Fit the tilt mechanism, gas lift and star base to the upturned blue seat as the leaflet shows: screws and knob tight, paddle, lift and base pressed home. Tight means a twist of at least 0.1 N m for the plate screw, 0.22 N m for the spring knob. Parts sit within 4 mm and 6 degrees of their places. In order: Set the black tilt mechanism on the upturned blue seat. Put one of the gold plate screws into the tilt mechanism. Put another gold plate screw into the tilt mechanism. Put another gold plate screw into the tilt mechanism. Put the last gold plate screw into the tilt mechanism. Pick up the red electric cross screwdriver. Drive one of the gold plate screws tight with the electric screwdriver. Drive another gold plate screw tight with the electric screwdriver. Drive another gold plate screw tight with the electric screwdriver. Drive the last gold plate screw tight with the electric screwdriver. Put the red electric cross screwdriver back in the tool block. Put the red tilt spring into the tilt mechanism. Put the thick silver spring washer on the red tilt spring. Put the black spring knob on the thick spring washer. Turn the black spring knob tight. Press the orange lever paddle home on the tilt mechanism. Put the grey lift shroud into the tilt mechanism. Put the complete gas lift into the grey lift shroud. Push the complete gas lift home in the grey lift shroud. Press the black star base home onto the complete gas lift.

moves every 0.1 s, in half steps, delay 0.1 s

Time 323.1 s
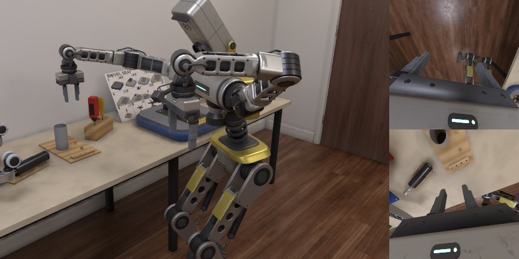C522 R355642674500600500579500561038e418600708 L489611505500600500450500586110e559563524

B526501526
B511501510
R503496505 L500498503 B507500493
L500498503 B515499475
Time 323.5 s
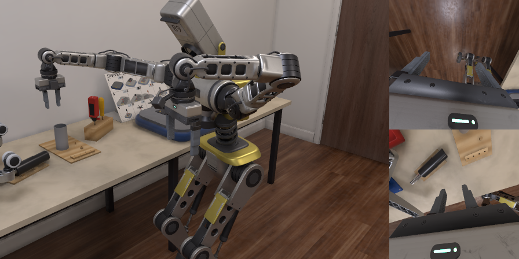C522 R348641663500600501577500564038e408600699 L488611500500600500446500584110e556563521

R497504503 L494500500 B529499459
B540498446
R499502502 L496502499 B546498438
B548497435
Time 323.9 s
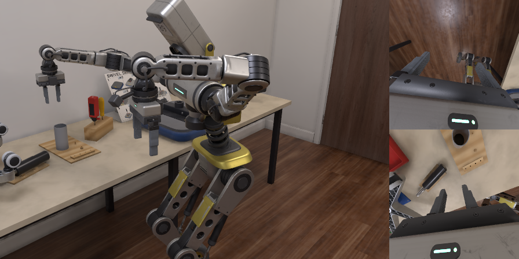C522 R341642682500600500586500552038e407600709 L454611499500600500460500592110e525562510

B547497436
B542498443
B533499454
R501498498 B522499469
